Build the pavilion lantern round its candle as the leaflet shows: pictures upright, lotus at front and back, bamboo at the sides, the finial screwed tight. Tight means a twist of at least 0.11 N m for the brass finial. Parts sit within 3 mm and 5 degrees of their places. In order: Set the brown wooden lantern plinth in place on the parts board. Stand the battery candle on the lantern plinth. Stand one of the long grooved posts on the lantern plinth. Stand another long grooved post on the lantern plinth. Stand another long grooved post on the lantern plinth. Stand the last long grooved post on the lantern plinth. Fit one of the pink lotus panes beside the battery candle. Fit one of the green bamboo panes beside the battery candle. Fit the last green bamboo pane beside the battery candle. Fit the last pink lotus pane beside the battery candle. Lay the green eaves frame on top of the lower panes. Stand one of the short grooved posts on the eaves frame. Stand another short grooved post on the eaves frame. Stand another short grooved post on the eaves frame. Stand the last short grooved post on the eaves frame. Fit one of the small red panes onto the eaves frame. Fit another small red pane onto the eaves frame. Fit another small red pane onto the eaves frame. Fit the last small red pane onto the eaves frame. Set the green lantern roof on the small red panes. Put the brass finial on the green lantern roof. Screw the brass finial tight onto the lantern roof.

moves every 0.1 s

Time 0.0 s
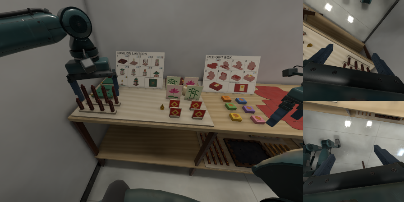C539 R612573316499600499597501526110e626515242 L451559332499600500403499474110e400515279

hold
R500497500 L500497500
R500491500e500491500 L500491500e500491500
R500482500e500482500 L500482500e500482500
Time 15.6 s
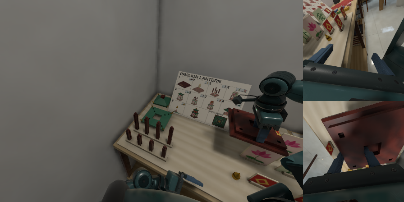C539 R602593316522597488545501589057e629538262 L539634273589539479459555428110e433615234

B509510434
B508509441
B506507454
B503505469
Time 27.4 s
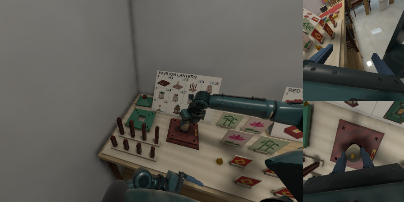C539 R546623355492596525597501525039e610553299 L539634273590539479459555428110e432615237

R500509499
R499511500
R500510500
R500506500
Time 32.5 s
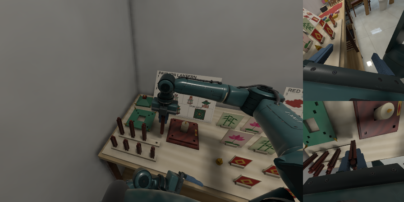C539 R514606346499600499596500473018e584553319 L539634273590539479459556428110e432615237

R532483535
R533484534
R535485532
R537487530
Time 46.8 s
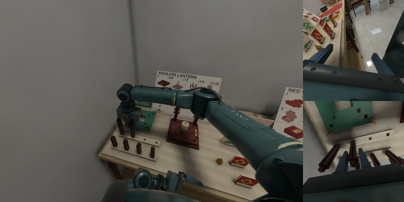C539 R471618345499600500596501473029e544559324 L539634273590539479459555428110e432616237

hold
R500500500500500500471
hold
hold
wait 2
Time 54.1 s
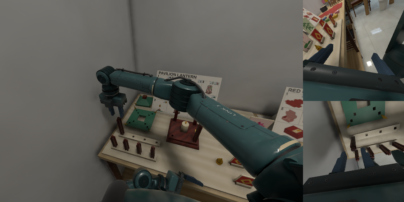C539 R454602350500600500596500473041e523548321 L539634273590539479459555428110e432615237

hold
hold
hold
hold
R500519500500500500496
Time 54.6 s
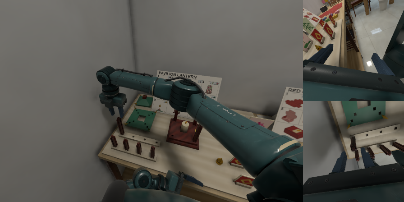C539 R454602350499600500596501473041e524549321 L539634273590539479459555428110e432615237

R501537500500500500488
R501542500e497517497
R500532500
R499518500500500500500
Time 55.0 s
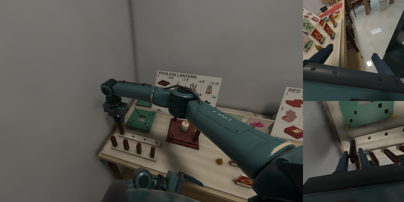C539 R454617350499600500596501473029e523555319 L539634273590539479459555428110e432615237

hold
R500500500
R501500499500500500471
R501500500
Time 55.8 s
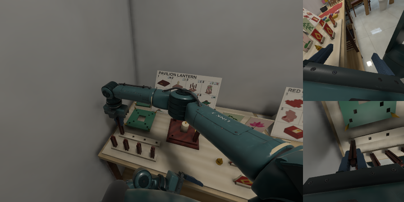C539 R454618350500600500596500473018e523556319 L540634273590539479459555428110e432615237

R507470500
R522465499
R537468497
R548475496
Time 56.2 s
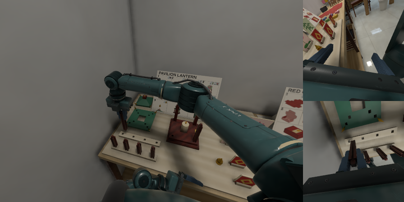C539 R463605349499600500596501473018e534551324 L540634273590539479459555428110e433615237

R552484495e555493509
R554493496
R555499496
R555504495
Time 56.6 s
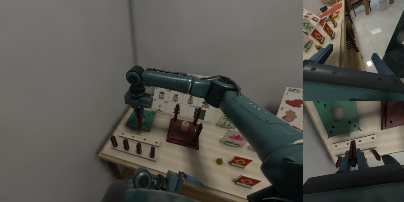C539 R485601347499600500596501473018e558550326 L539634273590539479459555428110e432615237

R555507495
R555510496
R555511496e550501484
R554510496e548498481
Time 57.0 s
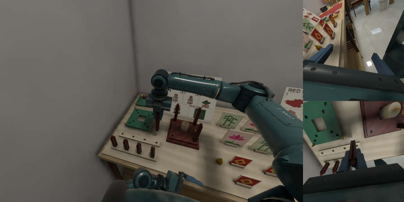C539 R508604346499600500596501473018e580552321 L539634273590539479459555428110e432615237

R552510496
R541512496
R529512497
R515508499
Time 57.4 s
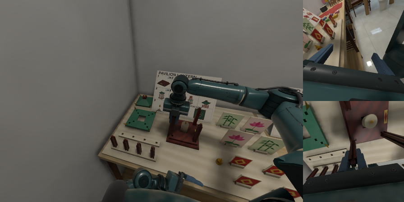C539 R526609344499600499596501473018e595552313 L539634273590539479459555428110e432615237

hold
hold
hold
R500500500
hold
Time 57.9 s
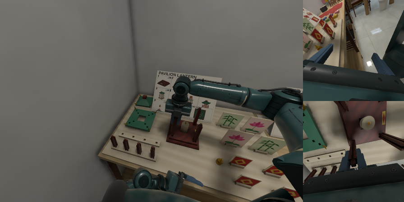C539 R527610344499600499596500473018e596552312 L539634273590539479459555428110e432615237

R500502500
R500505500
R500507500
R500508500
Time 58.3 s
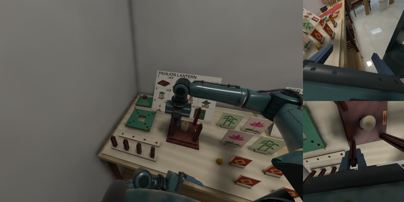C539 R527612344499600499596500473018e596553312 L539634273590539479459555428110e432615237

R500509500
R500509500
R500506500
hold
hold
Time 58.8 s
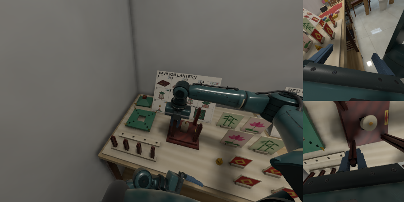C539 R527614344499600499596500473018e596554312 L540634273590539479459556428110e432615237

R500501500500500500511
hold
hold
hold
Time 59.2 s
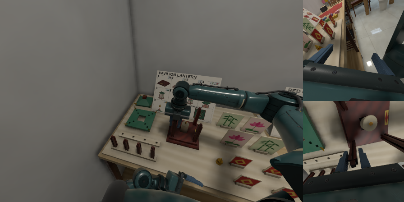C539 R527615344500600499596500473029e595554312 L539634273590539479459555428110e432615237

R500492500
R500477500
R501463500500498500500
R503457500501494500500
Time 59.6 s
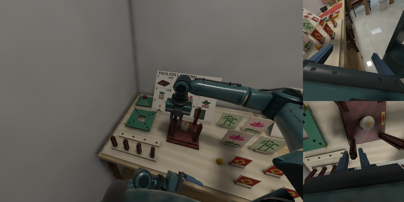C539 R528606344499600499596500474029e596551312 L539634273590539479459555428110e432615237

R511461499501489501500
R521471498502485501500
R530481497502482501500e525488481
R534489496502481501500
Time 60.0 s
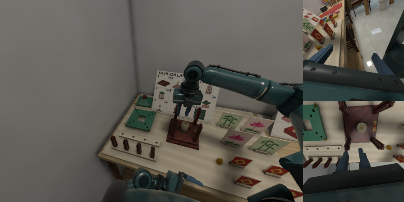C539 R536593344498600502600502494029e603546308 L539634273590539479459555428110e432615237

R535493496502482501500
R536495496502482501500
R536496496502481501500
R536497495502481501500
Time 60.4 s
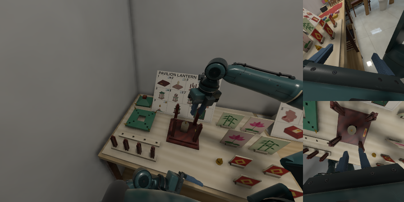C539 R551590342495600505598504522029e614544296 L539634273590539479459555428110e432615237

R537499495502482501500
R537501496503482502500
R536504496503482501500
R536506496502481501500
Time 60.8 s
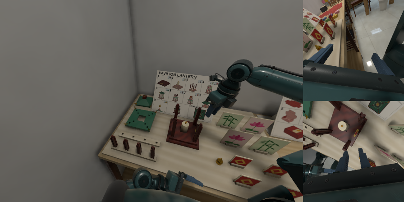C539 R566591340491599507588505547029e623542282 L539634273590539479459555428110e432615237

R535508496502481501500
R535510495502482501500
R535512495503481501497
R534513496503481501497
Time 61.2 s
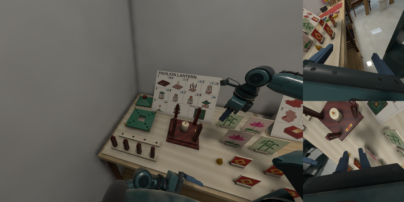C539 R581595339487599507572505569026e627539270 L539634273590539479459555428110e432615237

R534514496502481501500
R533515495502482501500
R533516495503482501500
R533516495503481501500e503500487
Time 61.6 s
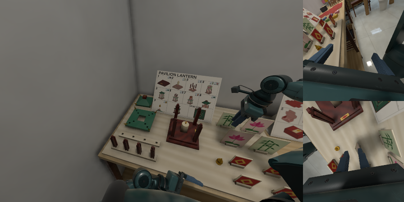C539 R595601337483598507551503586026e629537263 L539634273590539479459555428110e432615237

R531517496502482501500
R525517497502484501500
R517514498502488501500
R508507499501494500500
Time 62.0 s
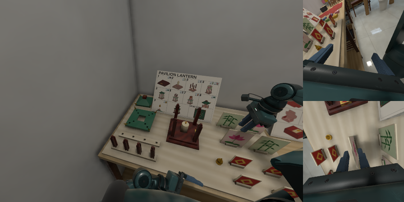C539 R606608336479598505530501595026e629537260 L539634273590539479459555428110e432615237

hold
hold
R499500500
hold
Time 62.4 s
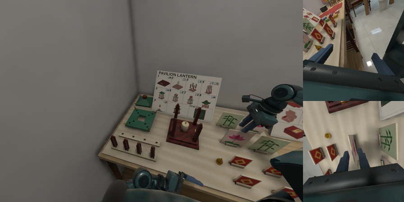C539 R606608336480598505528501596026e629537260 L539634273590539479459555428110e432615237

hold
R499500500
hold
hold
hold
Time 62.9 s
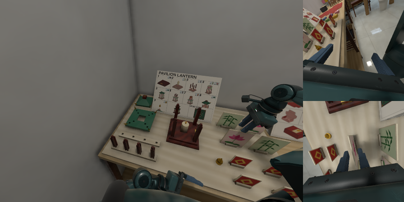C539 R606608336480598505529501596026e629537260 L539634273590539479459555428110e432615237

R500514501
R500527501500499500495
R500529500
R500523499500500500494
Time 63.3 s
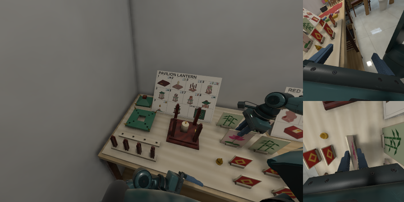C539 R606618336479598505528501596018e629538263 L539634273590539479459555428110e432615236

R500513500
R500506500
hold
hold
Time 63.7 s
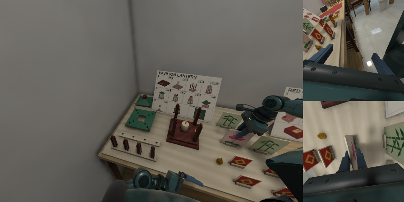C539 R606621336479598505528501596017e629539264 L539634273590539479459555428110e432615237

R500500500501500500483
hold
R500500500
hold
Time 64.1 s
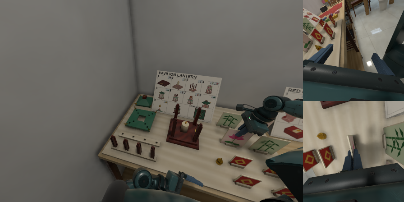C539 R606621336479598506528500596004e629538264 L539634273590539479459555428110e432615237

R500497500
R499484500500502500500
R496471501500506500500
R487465502500512500500
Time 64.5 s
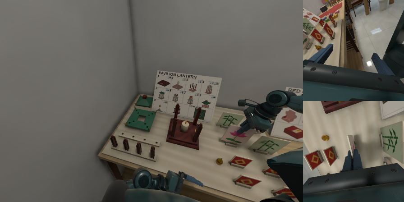C539 R605613336480598507534500594004e629538262 L539634273590539479459555428110e432615237

R478465503500516500500
R472466504499518500500
R471468504499519500500
R471469504500519501500
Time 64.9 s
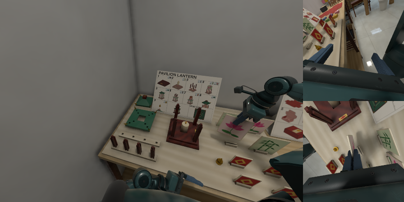C539 R593598337483598511558501582004e629537261 L540634273590539479459555428110e432615237

R471468504500519501500
R471468503500519500500
R471469503500520500500
R471470504500520501500
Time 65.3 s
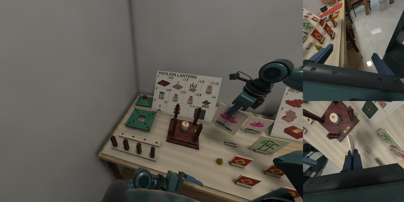C539 R581585339487598516578500562004e628538265 L540634273590539479459555428110e432615237

R470470505500519501500
R469473507500519500500
R466476510500519500500
R464481513500519500500
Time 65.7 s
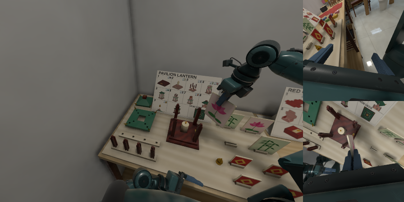C539 R567574342492598519592500538004e624540278 L540634273590539479459555428110e432615237

R463486515500519500500e479500543 Le500500501
R462492517500519501500
R462496519500520501500
R463502520500520500500
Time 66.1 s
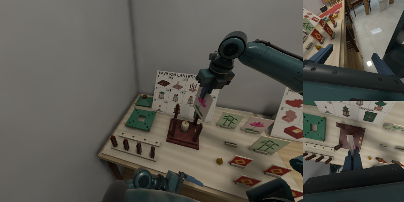C539 R551571349497598520599501510004e614540296 L540634273590539479459555428110e432615237

R464504521500519500500
R464505521500519500500
R465506520500519500500
R470508518501517500500
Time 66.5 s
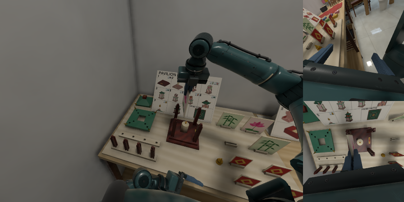C539 R536573358504598520598500482004e599541311 L540634273590539479459555428110e432615237

R477510514501514500500
R487507507501508501500
R496503502
hold
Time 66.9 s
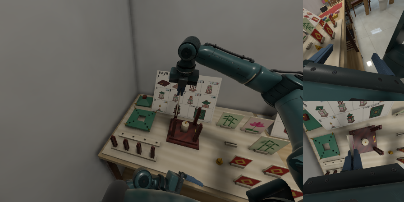C539 R532576361505598520596501473004e593542315 L539634273590539479459555428110e432615237

hold
hold
hold
R500502500
R500504500499500500500
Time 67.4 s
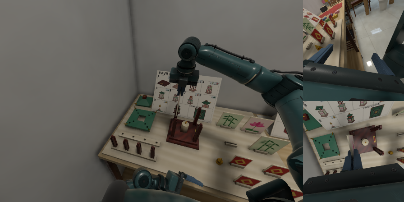C539 R532577361505598520596501473004e593542315 L539634273590539479459555428110e432615237

R500508500
R500510500
R500511500
R500510500
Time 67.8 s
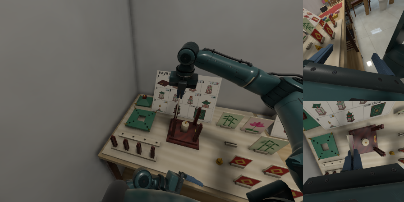C539 R532581361505598519596500473004e593544315 L539634273590539479459555428110e432615237

R500507500
hold
hold
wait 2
R500510500e500500500
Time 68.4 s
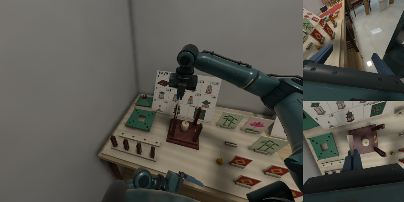C539 R532582361505598519596500473004e594544315 L539634273590539479459555428110e432615237

R500521500e501504499
R501529500
R501533500
R500536499
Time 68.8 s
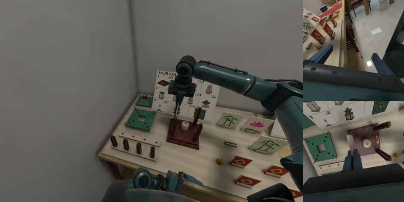C539 R532593361505598519596500473004e595548314 L539634273590539479459555428110e432615237

R500535500
R500534500
R500532500
R500527499
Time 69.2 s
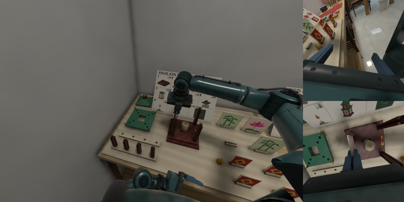C539 R532608360505598519596501473004e595554313 L539634273590539479459555428110e432615237

R500520500500500500514
R500511500
hold
hold
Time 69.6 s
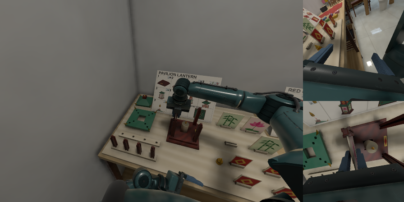C539 R532613360505598519596501473018e594556313 L539634273590539479459555428110e432615237

hold
hold
hold
hold
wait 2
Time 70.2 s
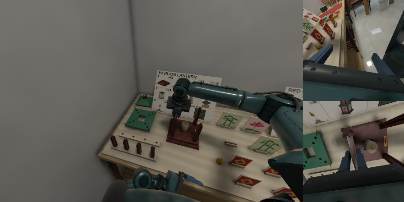C539 R532613360505598519596501473018e594556313 L539634273590539479459555428110e432615237

R500484500e502489501
R502469499e503485501
R510461497501494500500e511485495
R521466493500487500500e521485487
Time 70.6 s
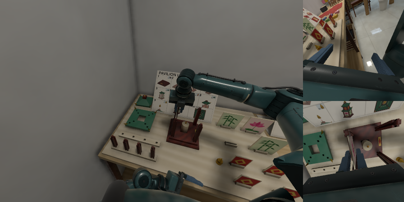C539 R535601359504598520598501479018e597551312 L540634273590539479459556428110e432615237

R534478490500483500500
R542492487500482500500
R546500485500481500500
R547502485500481500503
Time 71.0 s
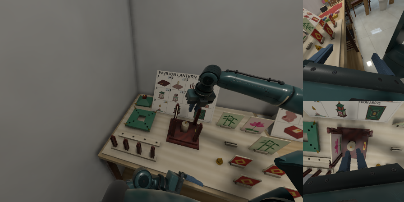C539 R553597354498598521600501506018e612547299 L539634273590539479459555428110e432615237

R547503485499482499500
R546503485499482499500
R546503485500481500500
R547502485500481500500
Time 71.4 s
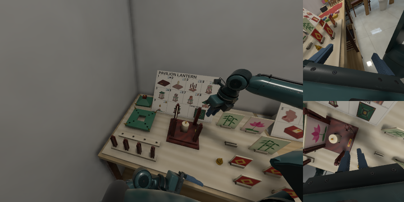C539 R573598348493598519595501532021e623543281 L539634273590539479459555428110e432615237

R547502484500482500500
R546502485500482500503
R547503485500481500500
R547503485500481500500
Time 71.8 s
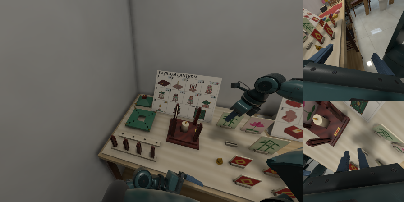C539 R592599342487598517583501556024e628538265 L539634273590539479459555428110e432615237

R547503484500481499500
R547502484500481499500e503495476
R547502485500481500500e502499480
R547502484500481500500
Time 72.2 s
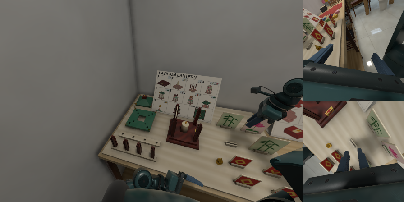C539 R613601335483598513564501577024e630535255 L539634273590539479459556428110e432615237

R547503484500482499500
R547503484500482499503
R547504484500481500500
R544506485500481500500
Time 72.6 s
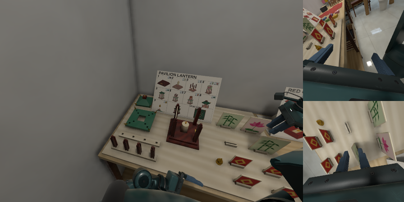C539 R633602329480598508541501591027e630535251 L539634273590539479459555428110e432615237

R532514489500484499500
R518521494500488499500
R507516498500493499500
hold
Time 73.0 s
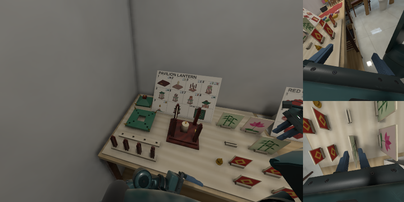C539 R640608326480598506527500596027e630536253 L539634273590539479459555428110e432615237

R500500500
hold
R500502500500500500497
R501514500
R501526500499500500497
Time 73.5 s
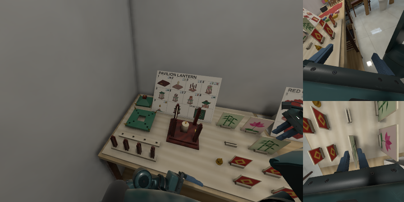C539 R640611326480598506527500596024e630536254 L540634273590539479459556428110e432615237

R500528501
R500523500500500500496
R500514500
R500506500
